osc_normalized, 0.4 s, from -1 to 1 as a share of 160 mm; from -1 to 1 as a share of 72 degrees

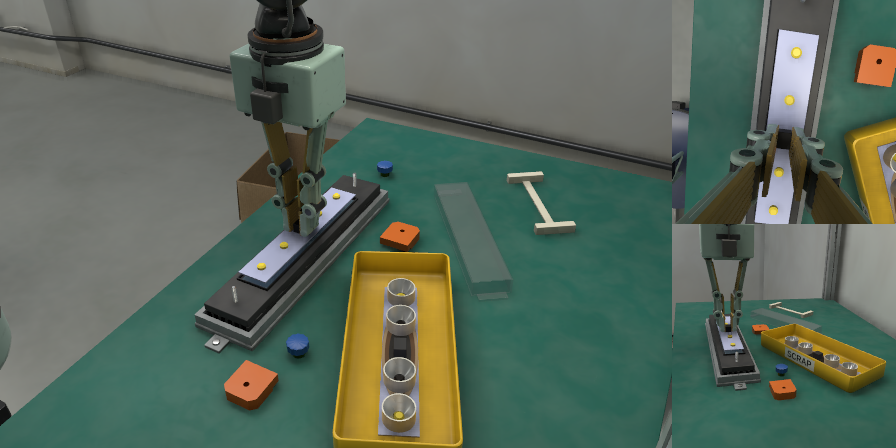R 368 -487 77, -1 0 -100, -2 -100 0, 15. Camera -242 -914 578, 70 42 -57, 49 -87 -4

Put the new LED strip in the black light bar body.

[0.000, 0.000, -0.065, 0.000, 0.000, 0.000, 0.89]
